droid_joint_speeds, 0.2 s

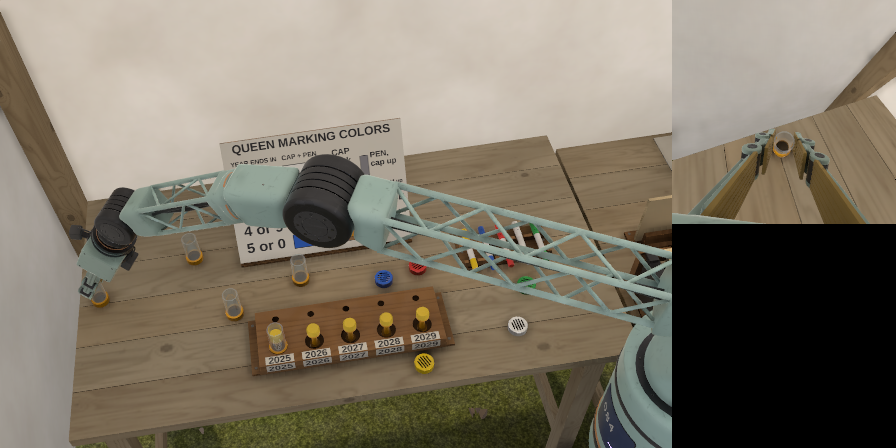R joints 27 80 38 0 33 0, 1150 -560 75, 44 -22 -87, -45 -89 0, 34. Torso joints 290. Base. Camera 656 580 1540, -4 -64 -77, -99 14 -6

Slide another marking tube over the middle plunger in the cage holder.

[0.00, -0.02, 0.02, 0.00, 0.00, 0.00, 0.85, 0.000, 0.000, 0.000, 0.00]
